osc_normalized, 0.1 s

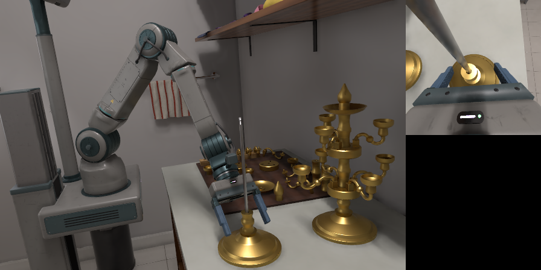R 426 -394 71, 13 -67 -74, -99 -17 -2, 98. Base. Camera 211 -1083 479, 18 96 -23, 97 -20 -10

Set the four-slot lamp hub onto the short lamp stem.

[-0.006, 0.060, 0.057, 0.000, 0.000, 0.000, -0.77, 0.000, 0.000, 0.000]
